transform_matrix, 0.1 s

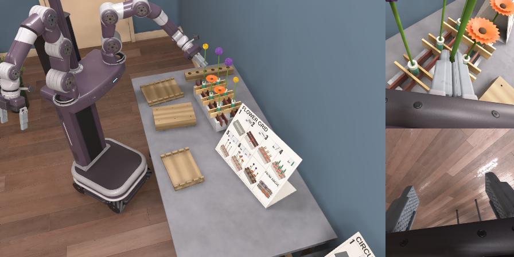R 102 -498 395, 5 -35 -94, 99 14 0, 94. L 509 419 259, 86 -11 -51, -13 -99 1, 5. Base. Camera 1264 -1018 1442, -35 60 -72, 87 50 0
right matrix: -0.129 0.991 0.047 0.102 0.927 0.137 -0.349 -0.498 -0.352 -0.002 -0.936 0.395; gripper: 0.094
left matrix: 0.502 -0.126 0.855 0.509 -0.060 -0.992 -0.112 0.419 0.863 0.005 -0.506 0.259; gripper: 0.005
base: 0.000 0.000 0.000

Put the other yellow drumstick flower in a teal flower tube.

right matrix: -0.130 0.991 0.046 0.103 0.927 0.137 -0.349 -0.498 -0.352 -0.003 -0.936 0.395
left matrix: 0.502 -0.125 0.856 0.510 -0.059 -0.992 -0.110 0.419 0.863 0.005 -0.506 0.240; gripper: 0.006
